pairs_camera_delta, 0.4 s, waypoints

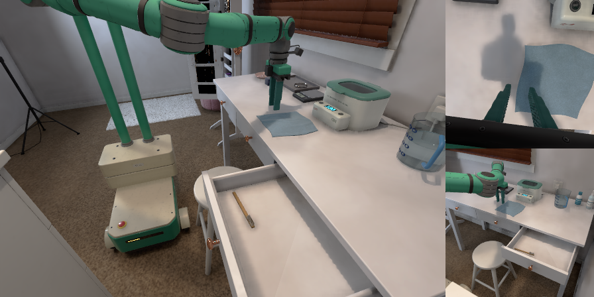R 213 -181 863, 5 82 57, 18 55 -82, 40. Camera 505, -5 -82 -57

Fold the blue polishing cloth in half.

position x=+15 y=+21 z=+13 rotation rx=-0.1 ry=-0.8 rz=-0.6
